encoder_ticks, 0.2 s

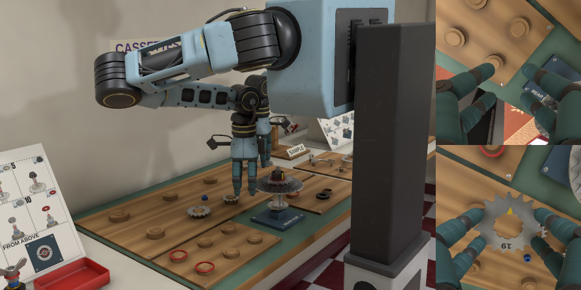R joints 73 50 -101 125 65 -77 -37, 359 -144 126, 1 0 -100, -44 90 0, 52, tips 19 -33 131, 19 34 131, -19 34 131, -19 -34 131. L joints 77 33 -114 140 -123 79 57, 234 80 133, 0 -1 -100, 58 -82 1, 27, tips 19 22 131, 19 -22 131, -19 -22 131, -19 22 131. Torso joints 864. Base. Camera -427 887 530, 66 -71 -27, -74 -67 -4
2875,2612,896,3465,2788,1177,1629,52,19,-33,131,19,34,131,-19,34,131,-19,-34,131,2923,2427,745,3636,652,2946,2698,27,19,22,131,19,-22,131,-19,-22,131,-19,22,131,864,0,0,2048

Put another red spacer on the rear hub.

2882,2549,936,3566,2811,1085,1879,37,19,-24,130,19,19,129,-19,19,129,-19,-19,129,2907,2578,643,3645,535,2872,2607,27,19,22,132,19,-22,131,-19,-22,131,-19,22,131,864,0,0,2048
